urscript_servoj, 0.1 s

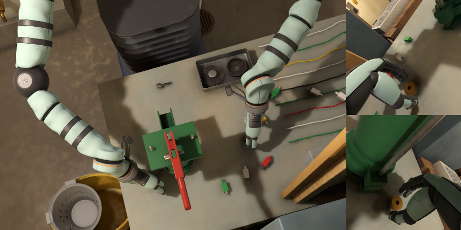R joints 66 40 -68 64 95 -45 -2, 625 -141 24, 0 0 -100, 71 70 0, 41, tips 12 13 104, 20 67 105, 5 66 105. L joints 59 53 -69 93 56 -56 68, 565 179 24, 0 0 -100, -96 26 0, 41, tips 12 -12 105, 20 -66 106, 6 -67 105. Torso joints 245. Base. Camera 879 -21 1303, -33 0 -94, 26 96 -9
servoj([1.1598, 0.7050, -1.1860, 1.1139, 1.6590, -0.7783, -0.0340]) # right
rq_move(124) # right
set_thumb([0.012, 0.013, 0.104]) # right
set_index([0.020, 0.067, 0.105]) # right
set_middle([0.005, 0.066, 0.105]) # right
servoj([1.0366, 0.9186, -1.2054, 1.6261, 0.9712, -0.9822, 1.1797]) # left
rq_move(124) # left
set_thumb([0.012, -0.012, 0.105]) # left
set_index([0.020, -0.066, 0.106]) # left
set_middle([0.006, -0.067, 0.105]) # left
set_torso([0.245])
set_base([0.000, 0.000, 0.0000])

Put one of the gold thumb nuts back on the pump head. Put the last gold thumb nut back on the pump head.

servoj([1.1524, 0.6920, -1.1845, 1.0954, 1.6567, -0.7702, -0.0490]) # right
rq_move(159) # right
set_thumb([0.012, 0.018, 0.104]) # right
set_index([0.020, 0.062, 0.105]) # right
set_middle([0.005, 0.062, 0.105]) # right
servoj([1.0258, 0.9067, -1.2067, 1.6102, 0.9528, -0.9691, 1.1771]) # left
rq_move(160) # left
set_thumb([0.012, -0.018, 0.105]) # left
set_index([0.020, -0.060, 0.106]) # left
set_middle([0.006, -0.062, 0.105]) # left
set_base([0.000, 0.000, 0.0001])
